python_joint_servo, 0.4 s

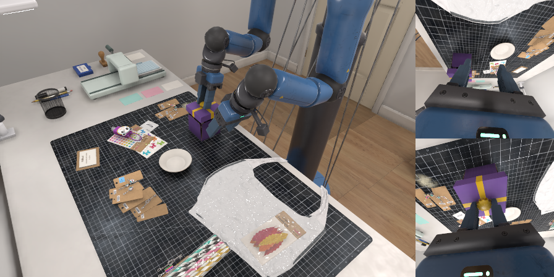R joints -40 -3 118 -5 -102 19, 378 11 128, 23 9 -97, -34 94 1, 31. L joints 20 -13 131 30 -107 -81, 383 215 169, 29 -39 -87, 93 34 16, 60. Torso joints 695. Base. Camera 587 831 691, -20 -73 -65, -96 27 -1
right.servo_j([-0.696, -0.048, 2.058, -0.080, -1.778, 0.324])
right.gripper.move(0.031)
left.servo_j([0.352, -0.226, 2.291, 0.516, -1.864, -1.408])
left.gripper.move(0.060)
torso.move(0.695)
base.move(0.000, 0.000, 0.000)

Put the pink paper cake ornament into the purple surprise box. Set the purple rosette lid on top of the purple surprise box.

right.servo_j([-0.693, -0.046, 2.035, -0.079, -1.756, 0.322])
right.gripper.move(0.028)
left.servo_j([0.352, -0.225, 2.290, 0.516, -1.864, -1.408])
